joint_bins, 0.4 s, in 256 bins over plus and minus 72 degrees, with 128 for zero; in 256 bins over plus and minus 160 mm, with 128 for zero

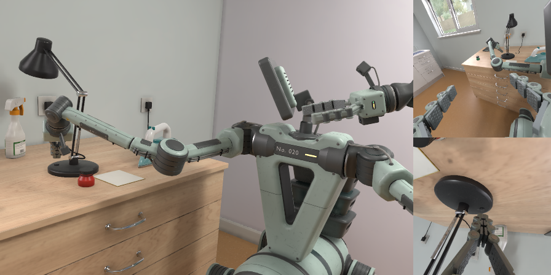R joints 86 1 67 65 68 82 53, 510 -667 874, -34 -62 -70, 87 -48 0, 0. L joints 69 45 5 140 -75 89 33, 343 103 1102, 50 -82 -29, -85 -52 3, 116. Torso joints 200. Camera 1156 416 1197, -79 -58 -19, -60 80 8

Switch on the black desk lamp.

125 133 132 128 132 122 126 0 128 128 128 128 128 128 128 255 128
